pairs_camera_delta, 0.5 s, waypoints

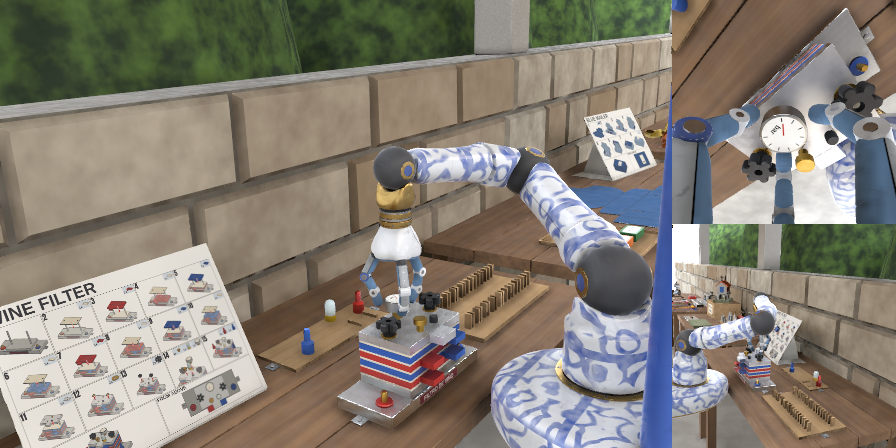R 113 143 1188, 5 96 28, 93 6 -36, 54, tips 0 -35 147, 31 18 146, -30 17 146. Base. Camera 630, -5 -96 -28

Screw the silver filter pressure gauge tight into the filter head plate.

position x=+0 y=+0 z=+0 rotation rx=+0.0 ry=+0.3 rz=+0.1 grip=-34 thumb thumb_x=+0 thumb_y=+18 thumb_z=-5 index index_x=-20 index_y=-11 index_z=-6 middle middle_x=+20 middle_y=-11 middle_z=-7 | base forward=+0 left=+0 turn_left=+0.0
